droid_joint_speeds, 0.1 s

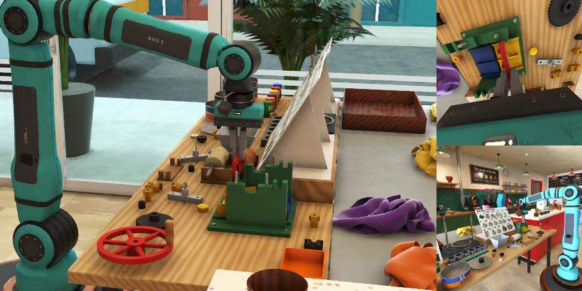R joints 11 -4 107 1 78 -98, 600 -97 938, 0 2 -100, -100 6 0, 7. Base. Camera 750 -1558 1414, -13 95 -30, 99 14 1

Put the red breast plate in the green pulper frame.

[0.00, 0.01, 0.00, 0.00, -0.01, 0.00, 1.00, 0.000, 0.000, 0.00]
